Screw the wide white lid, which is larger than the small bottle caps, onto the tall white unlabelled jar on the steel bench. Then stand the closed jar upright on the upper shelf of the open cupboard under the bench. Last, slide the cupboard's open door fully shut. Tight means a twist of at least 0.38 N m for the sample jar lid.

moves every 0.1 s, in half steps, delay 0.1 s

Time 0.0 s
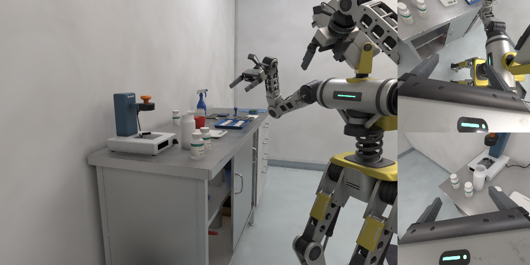C512 R543516577424553462450491586110e605548630 L595492476496566575594477526110e633508401

hold
R492506509500498500500
R480514520497496501495
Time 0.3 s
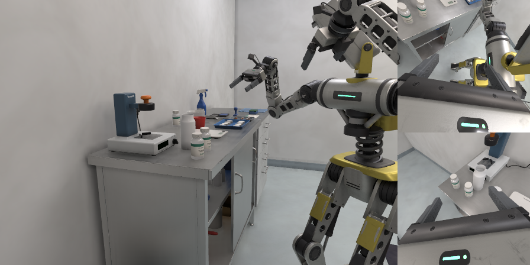C512 R543516577424553462450490586110e605548630 L595492476496566575594477526110e633508401

R465524537497494501500
R449534551497492501496
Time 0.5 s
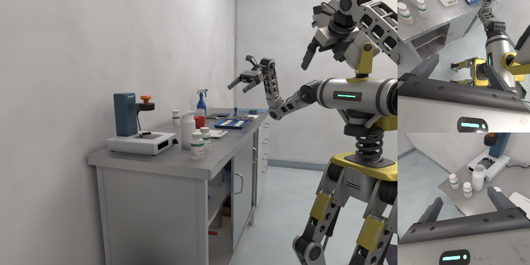C512 R540518580425552460448491585105e606551630 L595492476496566575594477526110e633508401

R440542557497490498500
R436548556497492498500
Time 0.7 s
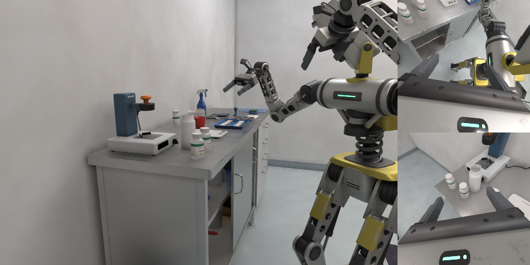C512 R534522586426552457445492583101e608554628 L595492476496566575594477526110e633508401

R433554553498494496500
R433558550499496494495
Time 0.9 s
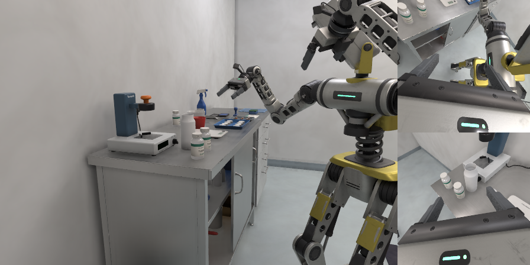C512 R527528592428552454443494582101e609556628 L595492476496566575594477526110e633508401

R432558544500498496500
R432562540502500494500
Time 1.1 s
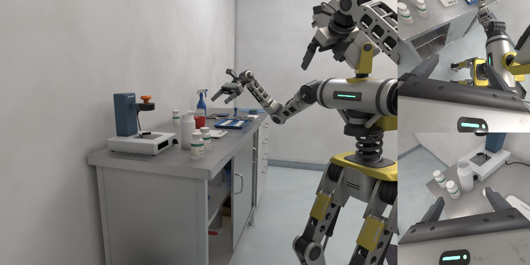C512 R520534597431554452441496581096e609556627 L595492476496566575594477526110e633508401

R433566535503502492500
R431568530504504490496
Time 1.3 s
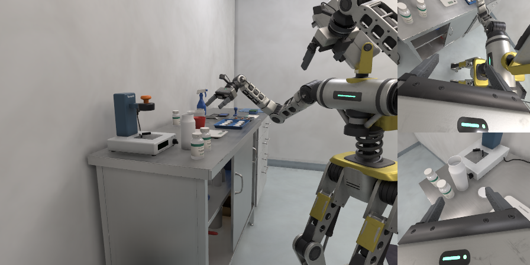C512 R512541601432556452441497581096e607555628 L595492476496566575594477526110e633508401

R429570526505506489500
R429570522505508489500
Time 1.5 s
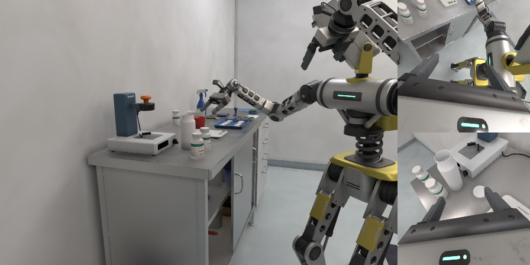C512 R505549604434559454442498581092e605553628 L595492476496566575594477526110e633508401

R434570518508508488500
R438568512508510488500
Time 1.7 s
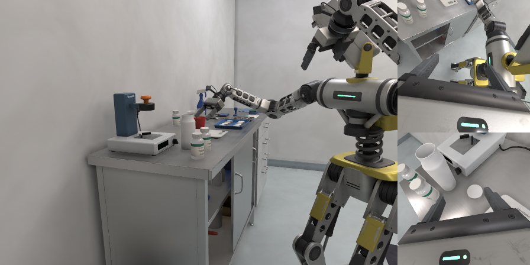C512 R497557607436563457444499583092e601549629 L595492476496566575594477526110e633508401

R447558509506510490500
R463542505503508492497e468462498
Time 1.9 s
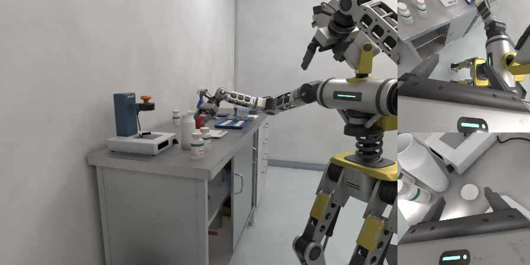C512 R491565608437567461447500585092e597544629 L595492476496566575594477526110e633508401

R479520503502504497497
R492506502501502498500
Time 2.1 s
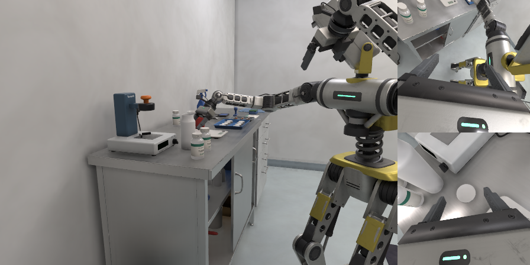C512 R488569609438569463448500586089e594540628 L595492476496566575594477526110e633508401

hold
hold
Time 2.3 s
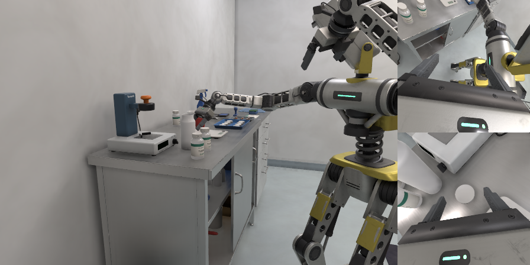C512 R487569609438570463449500586089e593539628 L595492476496566575594477526110e633508401

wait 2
R490514494
R480534487500500500495
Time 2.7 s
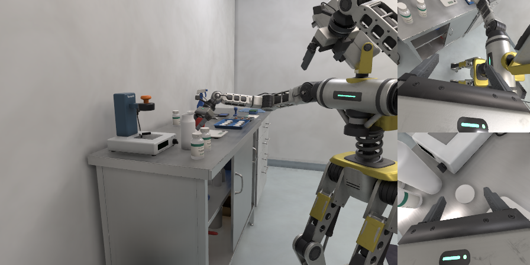C512 R487569609438570463449500586089e593539628 L595492476496566575594477526110e633508401

R473550483
R476556482
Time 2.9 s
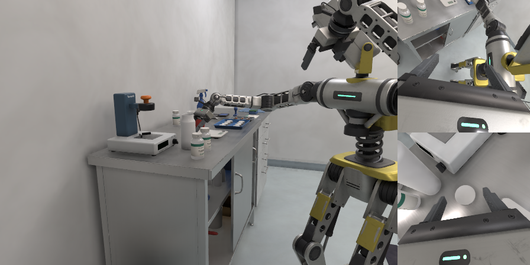C512 R485573607438570463449500586084e591540627 L595492476496566575594477526110e633508401

R483548487
R491534492
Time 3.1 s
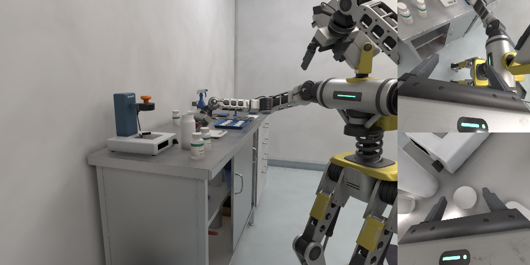C512 R482579605438570463449500586084e588544624 L595492476496566575594477526110e633508401

R497518498
R500506500500500500497
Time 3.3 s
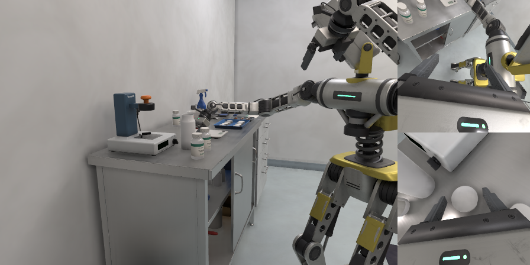C512 R481583605438570463449500586084e587546622 L595492476496566575594477526110e633508401

R500500500500500500497
hold
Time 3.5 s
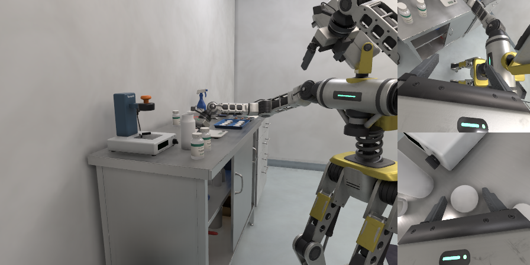C512 R481583604438570463449500586081e587547622 L595492476496566575594477526110e633508401

hold
hold
R500500500500500500467
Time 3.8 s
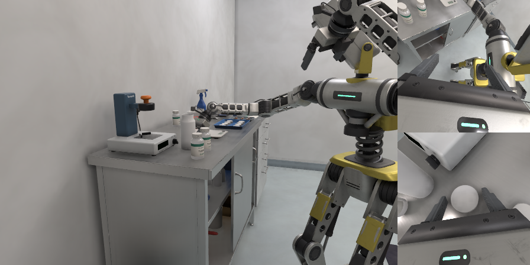C512 R481583604438570463449500586081e587547622 L595492476496566575594477526110e633508401

hold
hold
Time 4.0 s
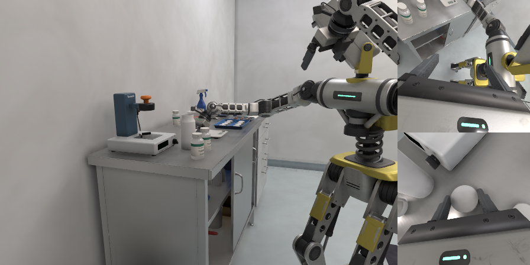C512 R481583604438570463449500586061e587547622 L595492476496566575594477526110e633508401

hold
R500490500
R500472500
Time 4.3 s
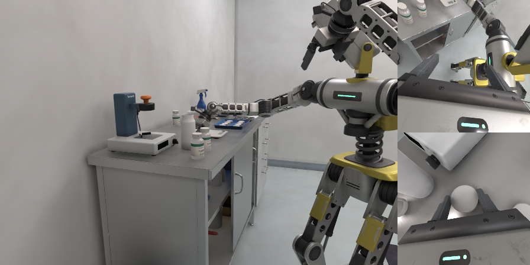C512 R481583604438570463449500586061e587547622 L595492476496566575594477526110e633508401

R501446498
R503424495500496500500
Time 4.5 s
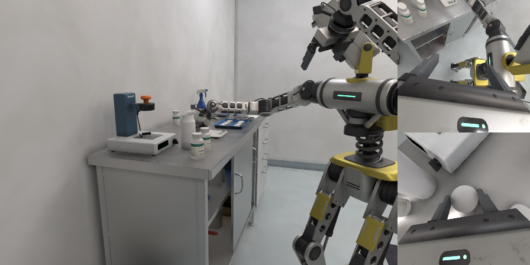C512 R481579604438570463449500586061e587545623 L595492476496566575594477526110e633508401

R505408492500492500500
R507402485500490500500
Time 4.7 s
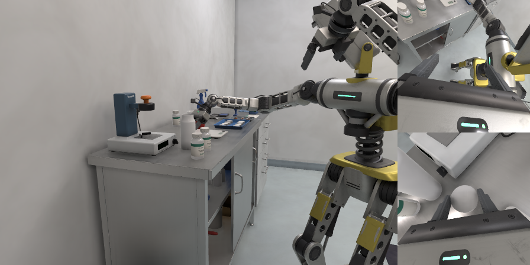C512 R481570604439570462447500585061e587542624 L595492476496566575594477526110e633508401

R511402479500486500500
R515404472500480500500
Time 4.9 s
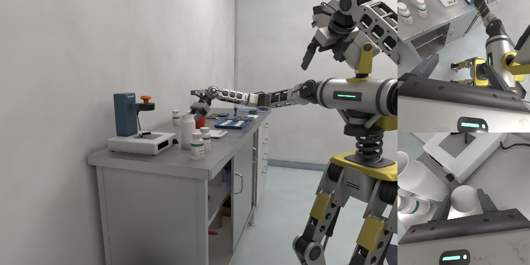C512 R482559602441570460444500583061e586538625 L595492476496566575594477526110e633508401

R520410465500474500500
R522420457500468500500
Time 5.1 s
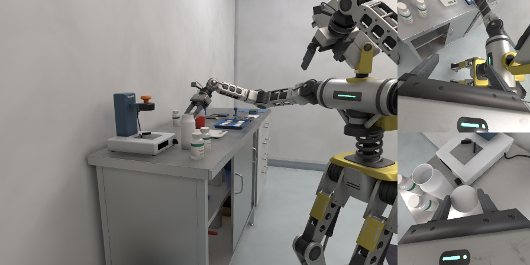C512 R484549599444570455437500578061e584535624 L595492476496566575594477526110e633508401

R525438454500466500500
R525456454500468500500
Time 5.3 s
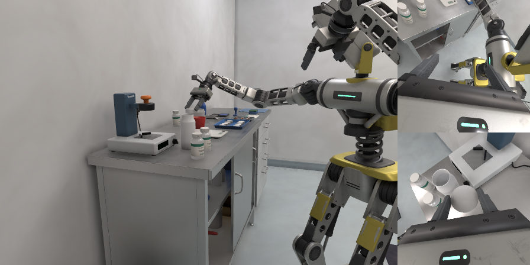C512 R487541594450570449428500569061e580533622 L595492476496566575594477526110e633508401

R522474462500472500500
R515488472498480499500
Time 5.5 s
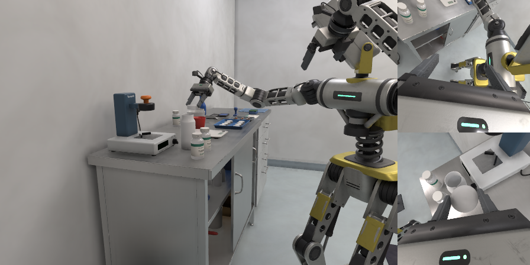C512 R489537589456570443420500561061e578532619 L595492476496566575594477526110e633508401

R509496482498488499500
hold
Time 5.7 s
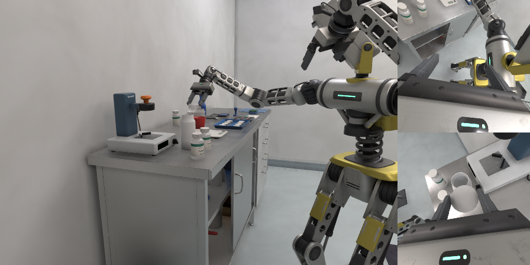C512 R491536586460570440417500555061e576532618 L595492476496566575594477526110e633508401

hold
hold
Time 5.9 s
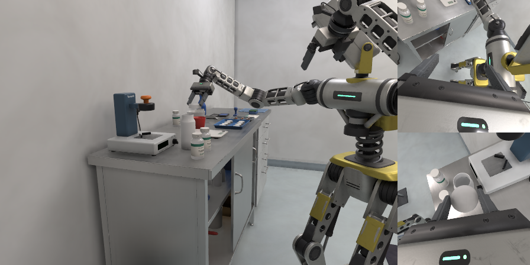C512 R491536586461570440416500554061e576532618 L595492476496566575594477526110e633508401

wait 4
R493502489496500502500
R487506475491500506500
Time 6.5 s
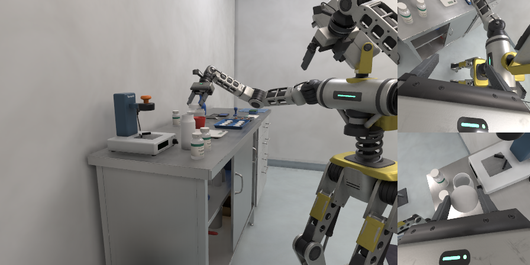C512 R491536586461570440416500554061e576532618 L595492476496566575594477526110e633508401

R480510464487500509500
R476512459484500511500
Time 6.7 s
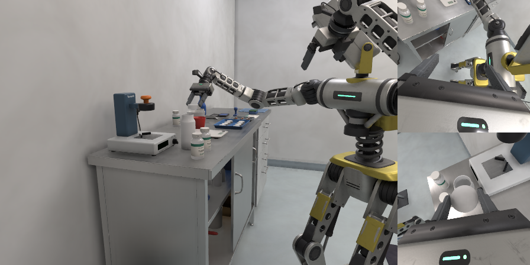C512 R490536583460567437416500554061e575534617 L595492476496566575594477526110e633508401

R476514459485500509500
R481514467489500507500e495526485
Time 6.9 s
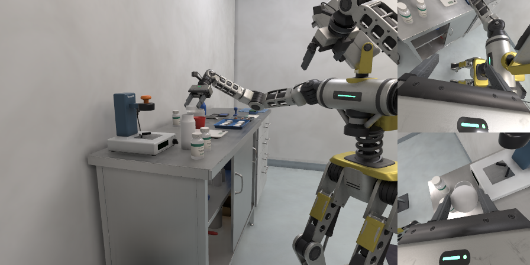C512 R487538579457561434416500554061e575536616 L595492476496566575594477526110e633508401

R487510475494500506500
R490510482
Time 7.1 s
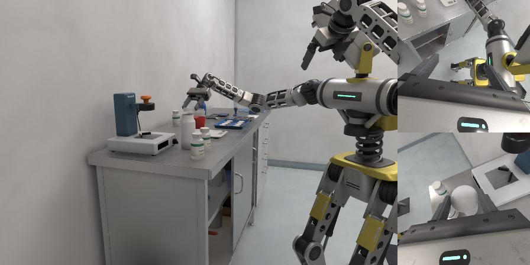C512 R485539575456557431416500554061e574539615 L595492476496566575594477526110e633508401

R491508487
R492506490
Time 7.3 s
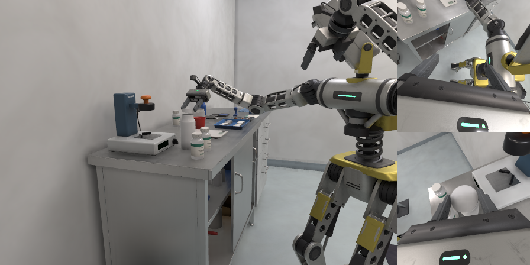C512 R484540573455556431416500554061e574540614 L595492476496566575594477526110e633508401

R495504492
R495504492
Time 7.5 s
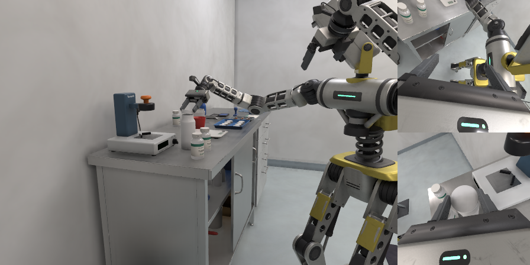C512 R483541572455556431416500554061e573540613 L595492476496566575594477526110e633508401

R496504495502500497500
R499506497506500494500
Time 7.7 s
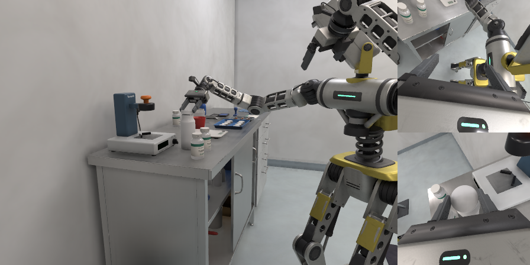C512 R483541571455556431416500554061e573541612 L595492476496566575594477526110e633508401

R501508498511500493500
R500510500514500492500
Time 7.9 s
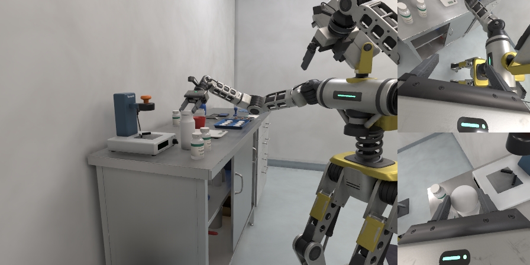C512 R482542571456559432416500554061e572540611 L595492476496566575594477526110e633508401

R499512502513500491500
R501510503511500493500
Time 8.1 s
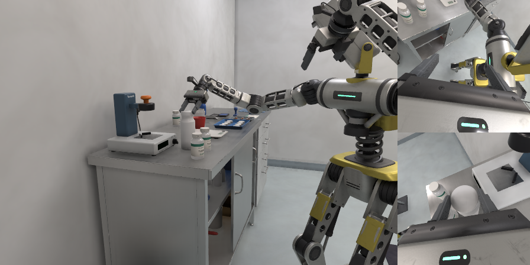C512 R482543571458563435416500554061e571539610 L595492476496566575594477526110e633508401

R502508501509500494500
R500506500505500496500
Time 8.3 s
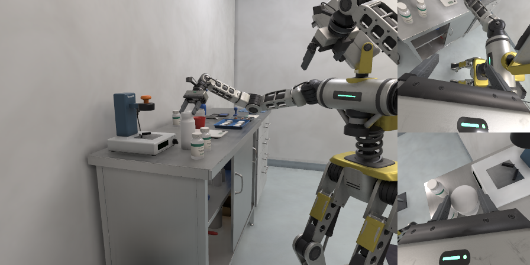C512 R482544571460567438416500554061e570538610 L595492476496566575594477526110e633508401

hold
R500502500
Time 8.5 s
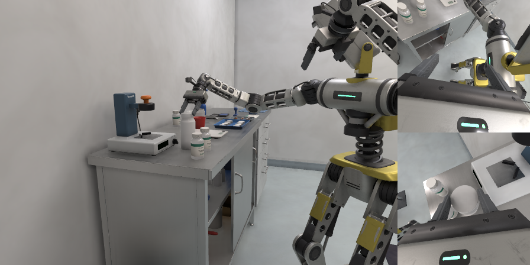C512 R482545571461569439416500554061e569537609 L595492476496566575594477526110e633508401

hold
hold
R500502500502500501529
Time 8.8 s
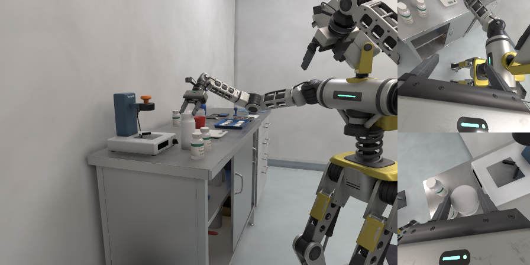C512 R482545571461569439416500554061e569537609 L595492476496566575594477526110e633508401

hold
hold
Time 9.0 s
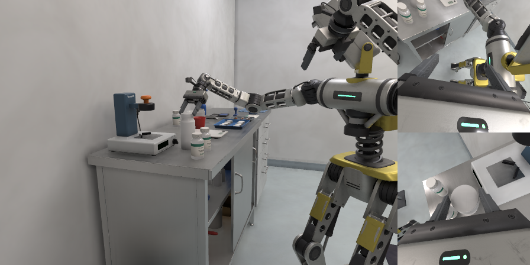C512 R483545571461569440416500554082e569537609 L595492476496566575594477526110e633508401

hold
R501500503
R504506509493498503500
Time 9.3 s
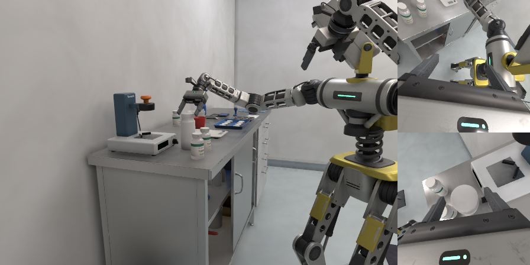C512 R483545571461569440416499554090e569537609 L595492476496566575594477526110e633508401

R508514517487494506500
R514522523481492512500
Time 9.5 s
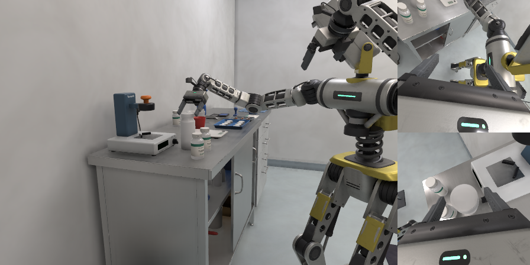C512 R483546572461568438416500554090e570538610 L595492476496566575594477525110e633508401

R514528526474490514500
R511530524471488515500
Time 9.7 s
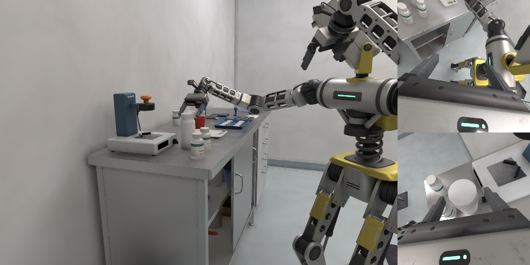C512 R484548574460562433414500551090e573540613 L595492476496566575594477525110e633508401

R506534516471486515500
R501536503470486517500
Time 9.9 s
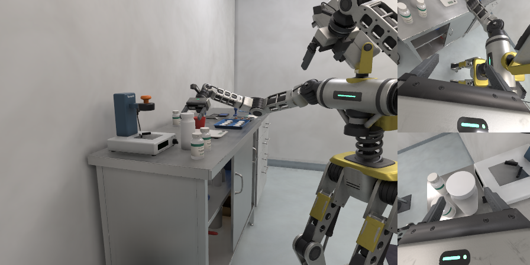C512 R486551577460552425412500547090e577544615 L595492476496566575594477526110e633508401

R494538491470486514500
R487536475475488510500
